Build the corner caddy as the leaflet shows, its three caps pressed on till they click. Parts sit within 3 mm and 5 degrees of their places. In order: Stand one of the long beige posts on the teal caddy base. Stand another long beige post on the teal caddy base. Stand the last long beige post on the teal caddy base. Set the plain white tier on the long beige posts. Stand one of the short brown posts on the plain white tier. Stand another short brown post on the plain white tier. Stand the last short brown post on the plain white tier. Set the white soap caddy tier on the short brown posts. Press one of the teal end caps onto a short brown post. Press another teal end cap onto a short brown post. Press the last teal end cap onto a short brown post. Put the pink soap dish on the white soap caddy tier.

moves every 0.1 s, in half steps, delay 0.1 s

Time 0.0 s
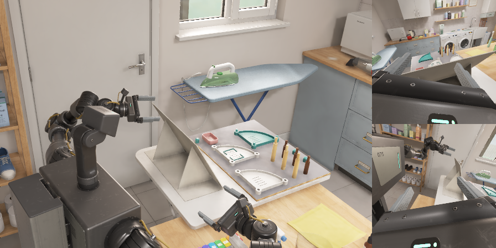C529 R529715512437507577568457559110e553763425 L476701644596507527523534409110e367732651

hold
R500498500 L500498500
R500492500e500492500 L500490500e500492500
R500482500e500482500 L500482500e500482500
R500472500e500472500 L500472500e498472501
R500464500e500464500 L499464498e500464500
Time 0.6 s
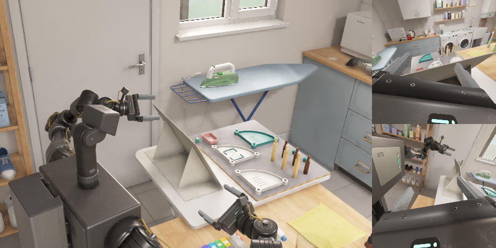C529 R529713512437507577568457559110e554760425 L476698644596507527523534409110e367729651

R500454500e500456500 L500454500e502456499
R499448498e502450501 L500448500e502450501
R498444499e505448503 L500444500e505448503
R500452500e502454501 L498450499e502452501
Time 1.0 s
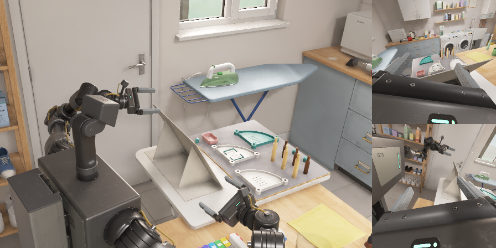C529 R529703512437507577568457559110e554750425 L476688644596507527523534409110e368719651

R500456500e500456500 L500456500e500458500
R500456500e500456500 L500456500e500456500
R500456500e500456500 L500456500e500456500
R500456500e500456500 L500456500e500456500
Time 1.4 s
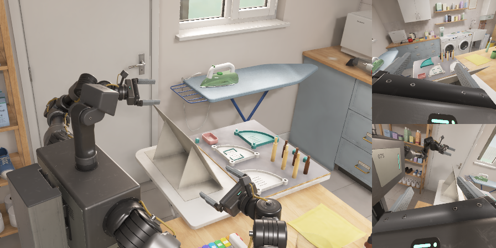C529 R529693512437507577568457559110e554740425 L476679644596507527523534409110e368709651

R500458500e498458499 L500458500e498458501
R500456500e500456500 L500454500e500456500
R500458500e500458500 L499458498e500458500
R500458500e500458500 L500460500e500458500
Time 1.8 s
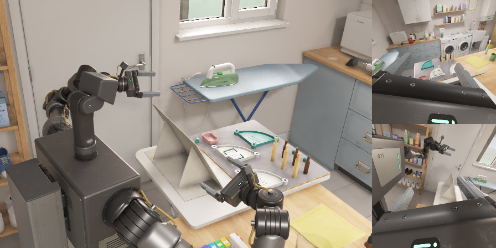C529 R529685512437507577568457559110e554732425 L476670644596507527523534409110e368700651

R500456500e500456500 L500456500e500456500
R500456500e500456500 L500456500e500456500
R498456501e500456500 L499454498e500456500
R498454499e500456500 L500456500e500456500
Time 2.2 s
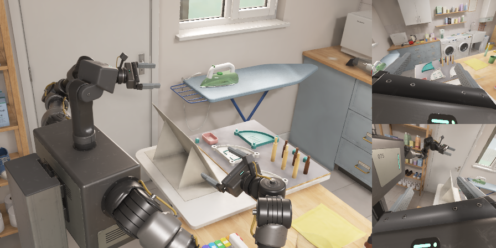C529 R529676512437507577568457559110e554723425 L476661644596507527523534409110e368692651

R499456498e500456500 L500456500e498456501
R500458500e500458500 L500458500e500458500
R500458500e500458500 L500456500e500458500
R500456500e500456500 L500456500e500458500
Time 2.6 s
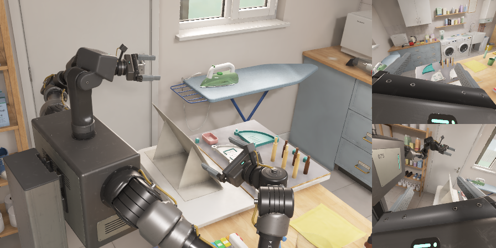C529 R529667512437507577568457559110e554714425 L476652644596507527523534409110e368682651

R500458500e498458499 L500458500e498458499
R500454500e500454500 L499454498e498454501
R500456500e500456500 L498456499e498456501
R500456500e500456500 L500456500e500458500
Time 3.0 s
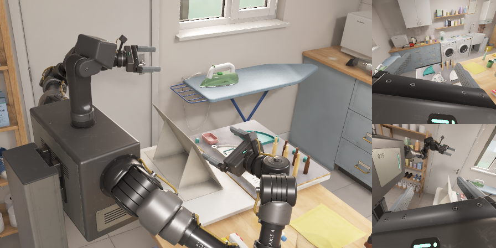C529 R529657512437507577568457559110e554704425 L476643644596507527523534409110e368673651

R500456500e500456500 L500456500e500456500
R500458500e498458499 L500458500e498458501
R500466500e495464497 L500466500e493464498
R500476500e495472497 L500474500e493472498
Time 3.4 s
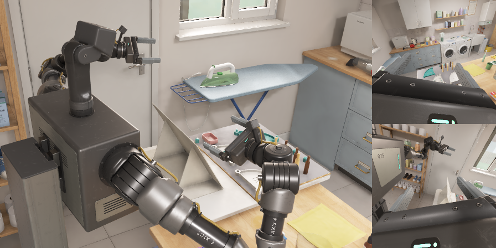C529 R529649512437507577568457559110e554696425 L476634644596507527523534409110e367665651

R500486500e498484499 L500486500e496484499
hold
hold
hold
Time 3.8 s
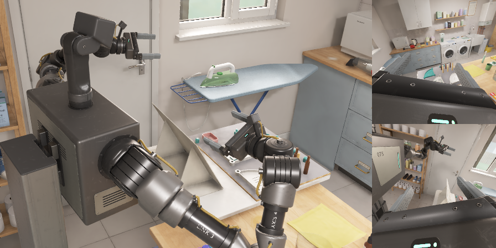C529 R529647512437507577568457559110e553694425 L476632644596507527523534409110e367663651

hold
hold
R497504505494502502500 L511504488495504497500
R495510512488504503500 L528510475490508495500
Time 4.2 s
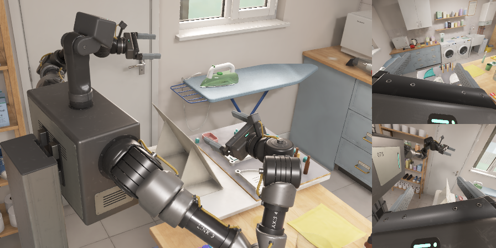C529 R529647513437508578569458560110e554694425 L477632644596507526522533408110e367663651

R495520524479506506500 L552520458483512490500
R497526532474506510500 L570528446478516488500
R496530537468508511500 L580532437473520485500
R494532537466510512500e520466513 L580532431470520484500
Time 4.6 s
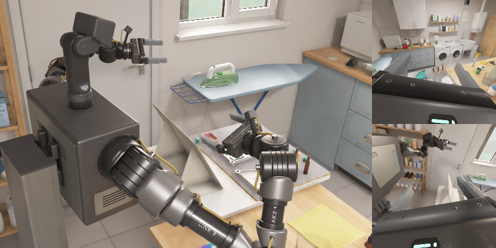C529 R528651518440516578573471562110e557690428 L488636635599503517516520403110e382674652

R494534535464512511500e520458505 L575530428468518484500
R495534533465512510500e520460511 L569528428466518485500
R496534530465514510500e521458515 L564526427467516487500
R498536528465514510500e518460513 L559526431465514487500
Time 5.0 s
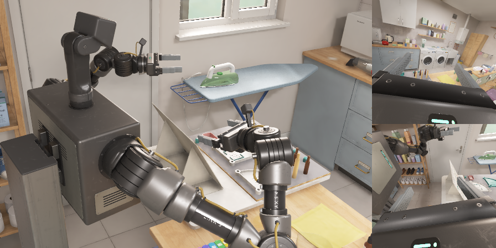C529 R526658525444531577579492561110e561682431 L503643621600494504503496400110e401692647

R502538527465516510500e517456510 L555524430464514490500
R503538524467518510500e516458512 L551522431464512490500
R504536520469518507500e515460514 L544518431464510492500
R506538515469520507500e514456511 L541516432462508492500
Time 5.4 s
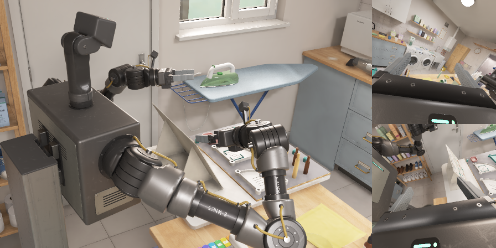C529 R527666531450546573585512551110e564674433 L515648607599486498494471404110e417708634

R510538512468522505500e513456509 L537514433461508495500
R513540509470524505500e511460509 L535514434461508495500
R516540506471524502500e509462510 L533512436462508497500
R521540500471526502500e507464508 L530510437462508499500
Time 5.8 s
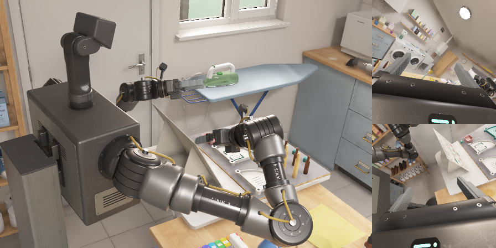C529 R529674533459560569591524533110e566666435 L523651593598481496487447416110e429721617

R524538495473528502500e506464505 L527510436460508499500
R525536493475528501500e505464503 L524508439461506501500
R526536490475530501500e504460501 L522508439463506500500
R532534487477532498500e502462499 L520504446467506501500
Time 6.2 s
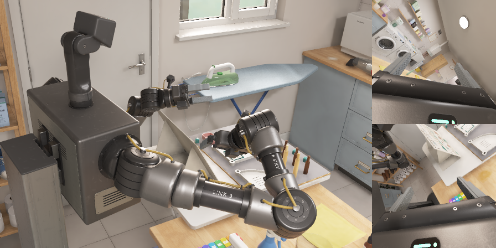C529 R534682532471572563595530510110e567658436 L528652581598480497483426435110e438729596

R534532482479532498500e501464496 L515504460475504501500
R536530479480532497500e500466494 L509502474484502501500
R535530477480532497500e499466496 L505502488492500500500
R539528476482534497500e498468494 L501500496
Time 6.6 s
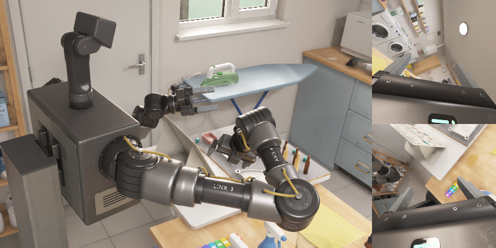C529 R541689529486581557594528483110e567651435 L532653573598480497481416449110e442732582

R542526471484534494500e496466493
R544522466484536494500e498470492
R543518462486536494500e497468488
R544520458488536493500e494474487
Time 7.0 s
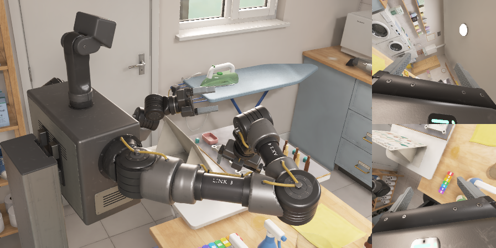C529 R550694523501588548588522458110e567645433 L532654573598480498481416449110e441732581

R543516456490536493500e493472483
R545514454490536493500e492470486
R544512452491536492500e489468484
R544510452491538492500e491466484
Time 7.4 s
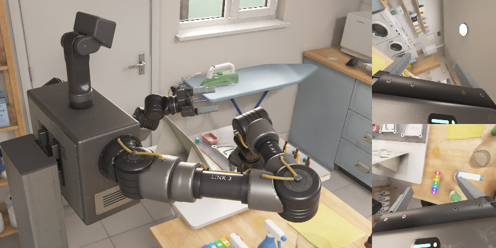C529 R559698513517590539575514435110e565639429 L532654573598480498481416449110e442732581

R544508450493538492500e490466486
R545506447493536492500e488466487
R545506445493536492500e488466487
R545504445495536489500e488468489
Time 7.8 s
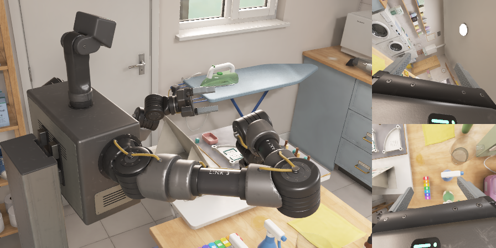C529 R569699503531591529556507417110e562632426 L532654573598480498481416449110e441732581

R541504447495534489500e490472493
R538502451495532491500e492476494
R529502462496526493500e496482499
R518502476496516495500e498486501
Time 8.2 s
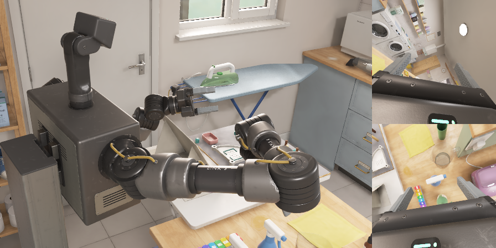C529 R577700493543589517535502406110e561628424 L532654573598480498481416449110e442732581

R509500489498508499500
hold
R500500500
hold
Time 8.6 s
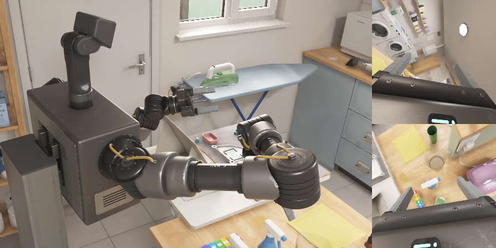C529 R579700490545588514530500404110e561627425 L532654573598480498481416449110e442732581

hold
B500500502
B500500509
B500500519
B500500530
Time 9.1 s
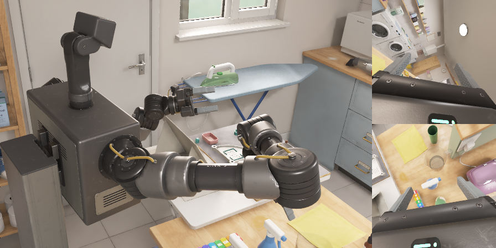C529 R579701493544588515531500405110e562627428 L531653574598480499482416448110e439732582

L497500505 B500500539
R497498505 B500500548
L497500505 B500500556
R499498502 B500500563
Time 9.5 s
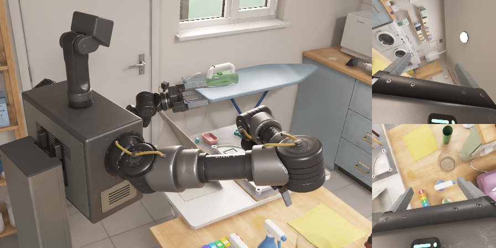C529 R578700513542588520543500410110e571627449 L520654588597480511489416447110e428732584

R499500502 B500500568
R499500502 B500500573
L498498501 B500500578
B500500581
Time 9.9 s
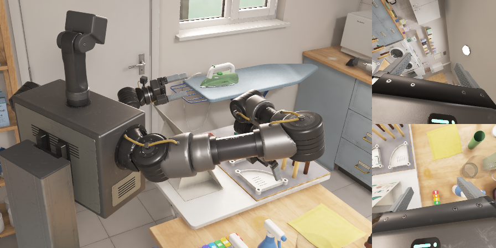C529 R572701545537589528561500421110e578627482 L499654606593480531500416446110e409732584

L496500501 B500500582
B500500580
B500500579
B500500578
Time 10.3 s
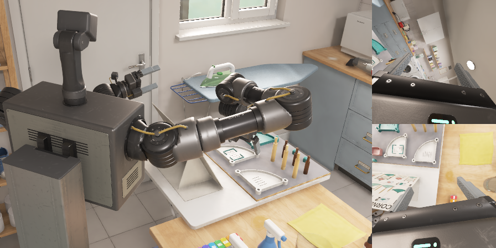C529 R554701584528589537580500440110e578627520 L467654624581480555515416448110e389732578

B500500575
B500500568
B500500563
L501498498 B500500556
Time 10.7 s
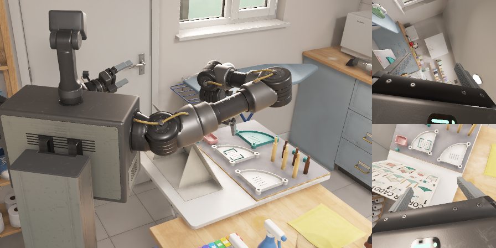C529 R535701608521589542590500456110e570627552 L443654630569480569524416451110e373732570

B500500548
B500500538
R503500497 B500500529
L504500499 B500500519
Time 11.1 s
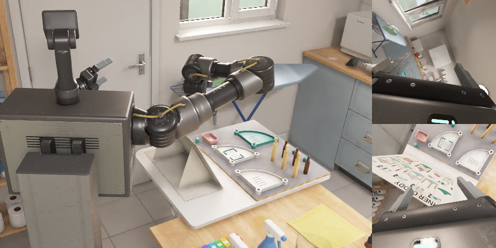C529 R520700622515589544595500468110e562627570 L425653632559480578531416455110e365732563

B500500510
R503500497 L504500499
B500500501
B500500502
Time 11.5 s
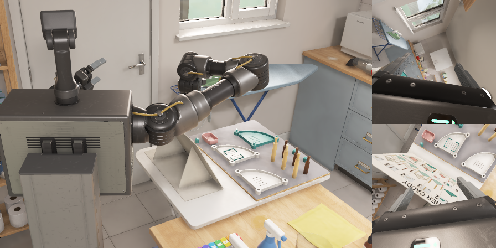C529 R517701624514589544596500471110e561627572 L422654632557480580532416456110e364732562

B500500505
B500500507
B500500508
B500500509
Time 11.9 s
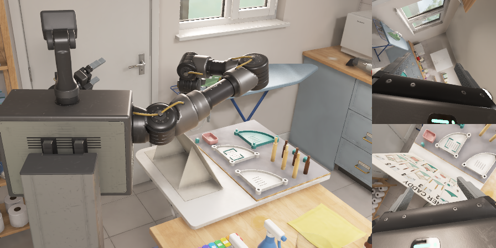C529 R514701626513588545596500473110e560627575 L419654632556480581533416457110e363732561

B500500510
B500500512
B500500513
B500500514
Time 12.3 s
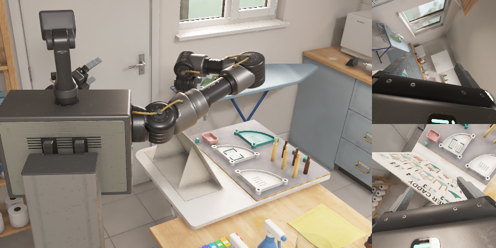C529 R511701628511588545597500476110e557627579 L416653631553480582534416457110e361732559

B500500515
B500500516
B500500516
B500500516
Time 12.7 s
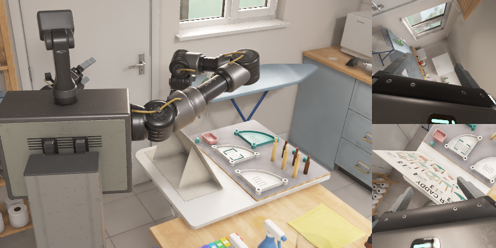C529 R505701632509588546598500480110e553627586 L410654631549480585536416459110e358732556

B500500517
B500500518
B500500518
B500500518
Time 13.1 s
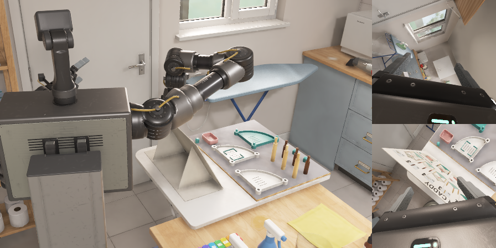C529 R498701637507588546599500485110e548627592 L403654630545480587538416461110e355732553

B500500518
B500500517
B500500517
B500500517
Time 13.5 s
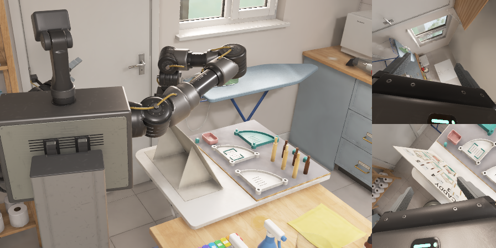C529 R490701640505588546600500490110e543627599 L396654629540480589540416463110e353732549

B500500516
B500500515
B500500514
B500500514
